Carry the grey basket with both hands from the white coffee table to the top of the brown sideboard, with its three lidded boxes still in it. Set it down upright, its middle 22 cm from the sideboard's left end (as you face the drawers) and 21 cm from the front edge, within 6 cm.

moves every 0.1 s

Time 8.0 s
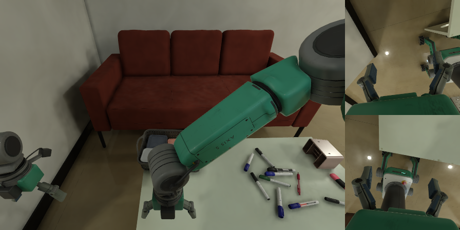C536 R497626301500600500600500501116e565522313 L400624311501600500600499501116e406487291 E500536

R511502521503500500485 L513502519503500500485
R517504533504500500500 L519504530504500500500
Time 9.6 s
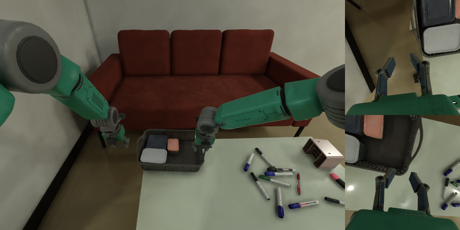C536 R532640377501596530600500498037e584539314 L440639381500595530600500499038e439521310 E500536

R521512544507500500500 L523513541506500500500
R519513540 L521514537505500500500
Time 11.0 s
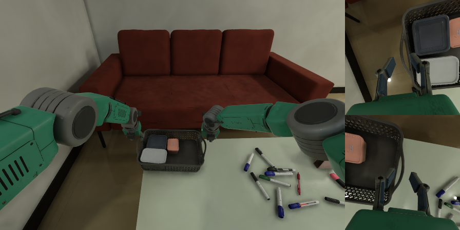C536 R542649399501594535600500498037e577557314 L451649401500593536600501498038e445548312 E500536

L499497498
hold
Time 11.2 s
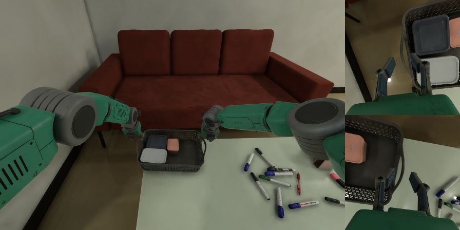C536 R542649398501594535600500498037e578557314 L451649401500593536600500498038e445548312 E500536

hold
R500507497501501501500 L500507497500501499500
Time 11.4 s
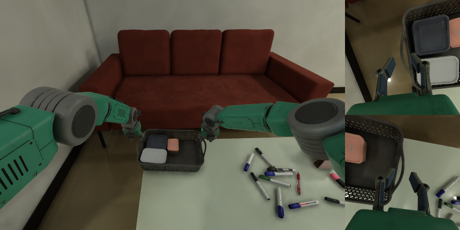C536 R542649398501594535600500498037e578557314 L451649401500593536600500498038e445548312 E500536

R500515496 L500516496
R500518496 L499519497500501500500
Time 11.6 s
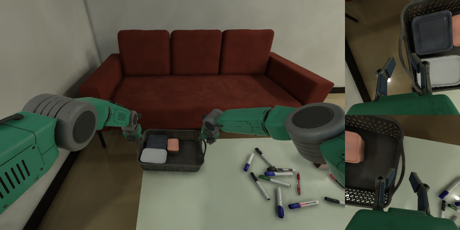C536 R542653398500593536600501497037e577559314 L451653400501593536600500497038e444551312 E500536

R499514498 L499515499500501500500
R499510498501501500500 L499511498
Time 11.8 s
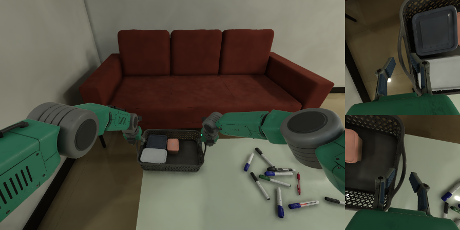C536 R542657398500593536600501497037e576562313 L451657400501594535600500497038e444556312 E500536

R500506498 L499506498
L500501499
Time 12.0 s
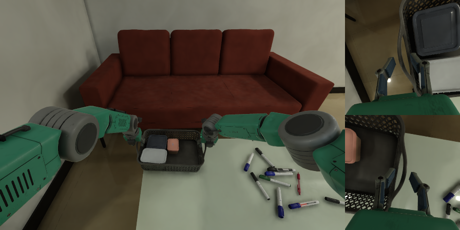C536 R542659398501593536600501496037e575564313 L451659400501593536600500497038e443559311 E500536

hold
hold
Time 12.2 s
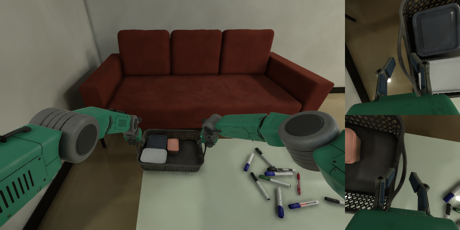C536 R542659398501593536600501496037e575564313 L451659401501593536600500497038e443559311 E500536

R500498499500500500463 L500498498500500500462
hold
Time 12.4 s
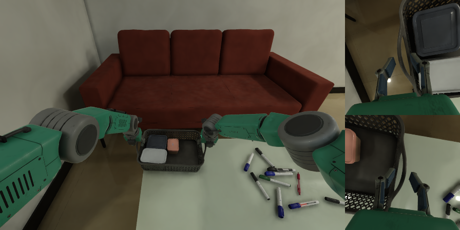C536 R542659398501593536600501496037e575564313 L451659401501593536600500497038e443559311 E500536

hold
hold
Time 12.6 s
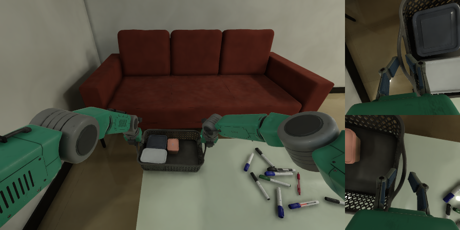C536 R542659398501593536600501496021e575564313 L451659401501593535600500497007e443560311 E500536

hold
hold
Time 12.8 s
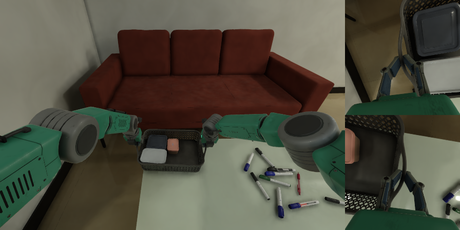C536 R542659398501593536600501496008e575564313 L451659400501594535600500497007e443559311 E500536

hold
hold
R498492498 L501493497
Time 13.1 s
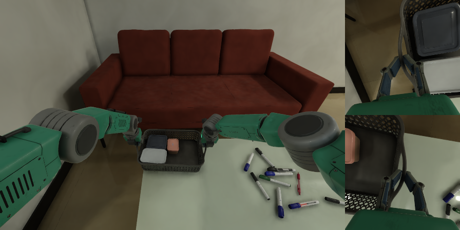C536 R542659398501593536600501496008e575564312 L451659400501594535600500497007e443559311 E500536

R498487497 L500487497
R499478497 L501478497
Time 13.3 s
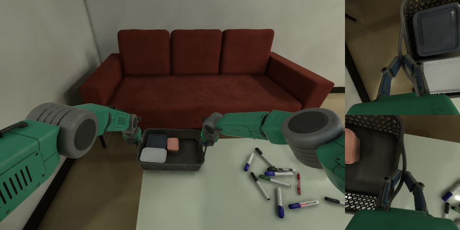C536 R542656397500593536600501496008e576562313 L451657400502594535600500497007e443556311 E500536

R499471495 L501470496
R499462492 L501461493
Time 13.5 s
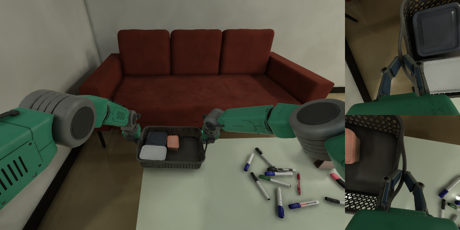C536 R542652397500593536600501496008e579557313 L451652399502593536600499497007e444549312 E500536

R499456489 L500455489
R499452484 L500451484
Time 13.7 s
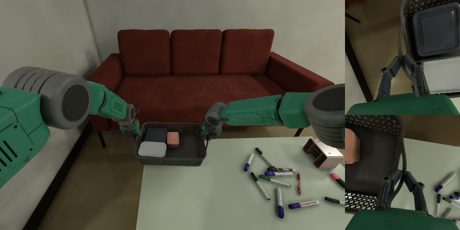C536 R542643395500593537600501496008e583549314 L451643397502593536600499497007e445538312 E500536

R500451480 L500451480
R500452477500499499500 L500451476
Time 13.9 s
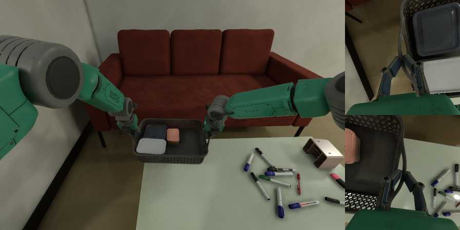C536 R542631390500593537600501497007e588539313 L451631392502593536600499497007e445525310 E500536

R500453474 L500452473500499500500
R501455472 L500454471
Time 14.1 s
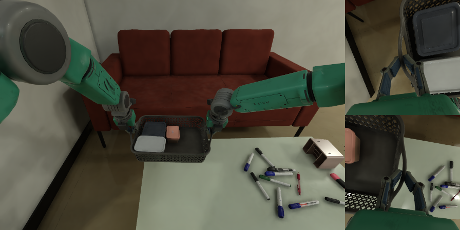C536 R542624385500593537600501497007e593530311 L451624387502593536600499497007e446513307 E500536

R501456470 L500455470
R501458469 L499456468500499501500
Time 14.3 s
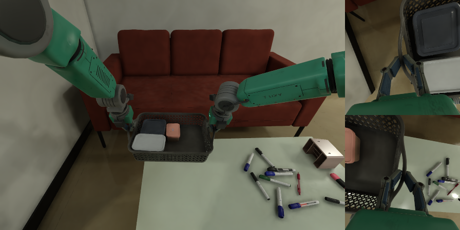C536 R542612378500593537600501498007e597522309 L451613379502593536600499497007e446503302 E500536

R501459467 L499457466
R501460466499499500500 L499459465
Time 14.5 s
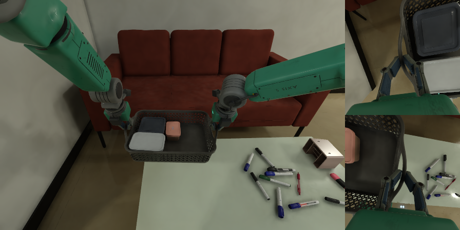C536 R542604371500593537600501498007e601515305 L452604372501593536600499498007e447493296 E500536

R501460466 L499460465
R501461465 L498461464
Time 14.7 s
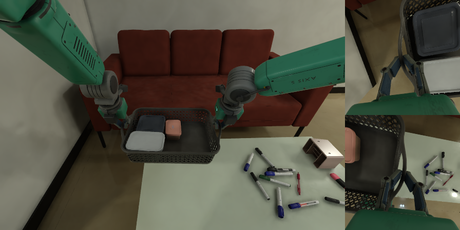C536 R543596364499593536600502499007e605509301 L452596365501593536600499498007e447484289 E500536

R501462465500500499500 L498461463500499500500
R502462465 L498461463
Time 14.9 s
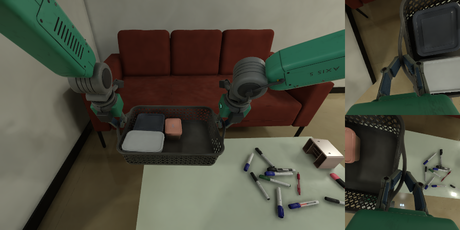C536 R543588356499593537600502499007e608503297 L452588357502593537600499498007e447476281 E500536

R502462464500500499500 L498462463499498501500
R502462465 L498462463
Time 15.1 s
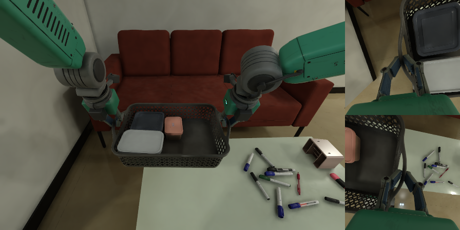C536 R543581349499593537600501500007e611498292 L452581349501593536600499499007e448470273 E500536

R502462465499500499500 L498461464
R502461467 L497460465
